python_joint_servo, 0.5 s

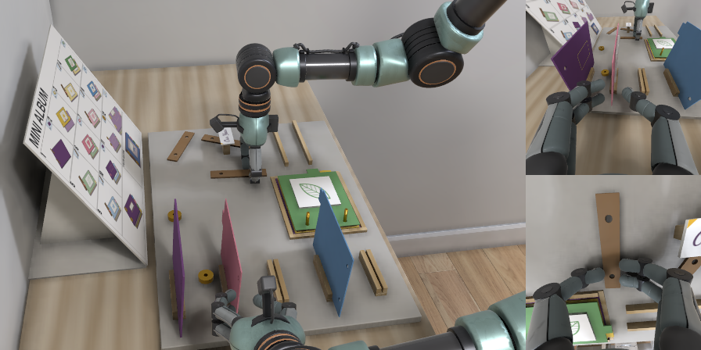R joints 12 23 77 22 -89 89, 477 -403 813, 0 0 -100, -7 -100 0, 18, tips 0 -20 130, 12 15 131, -12 15 131. L joints 25 -1 56 66 -81 -12, 562 20 906, 9 -91 -41, -99 -5 -9, 23, tips 0 21 146, 12 -20 146, -12 -20 147. Torso joints 811. Base. Camera 669 601 1554, -17 -79 -59, -98 19 3
right.servo_j([0.211, 0.399, 1.337, 0.386, -1.559, 1.547])
right.gripper.move(0.018)
right.move_thumb(0.000, -0.020, 0.130)
right.move_index(0.012, 0.015, 0.131)
right.move_middle(-0.012, 0.015, 0.131)
left.servo_j([0.438, -0.009, 0.975, 1.154, -1.415, -0.206])
left.gripper.move(0.023)
left.move_thumb(0.000, 0.021, 0.146)
left.move_index(0.012, -0.020, 0.146)
left.move_middle(-0.012, -0.020, 0.147)
torso.move(0.811)
base.move(0.000, 0.000, 0.000)

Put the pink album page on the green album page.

right.servo_j([0.204, 0.411, 1.387, 0.399, -1.602, 1.581])
right.gripper.move(0.001)
right.move_thumb(0.000, -0.016, 0.128)
right.move_index(0.012, 0.012, 0.129)
right.move_middle(-0.012, 0.012, 0.129)
left.servo_j([0.460, -0.055, 0.902, 1.123, -1.364, -0.251])
left.gripper.move(0.024)
